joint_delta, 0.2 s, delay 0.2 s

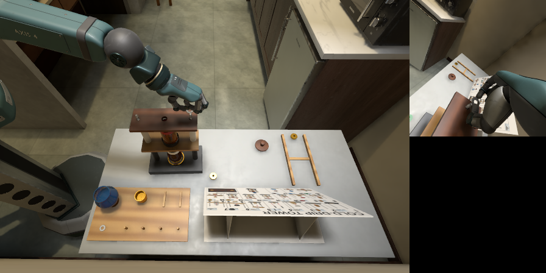R joints 51 51 52 38 0, 554 -579 336, 2 -2 -100, 63 -77 3, 8, tips 18 30 107, 18 61 108, 7 45 64. Torso joints 637. Base. Camera 339 -877 787, 36 39 -85, 73 -68 -1

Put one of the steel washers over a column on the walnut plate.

R501505508486500492t499502498i501495498m500500500 B500500500
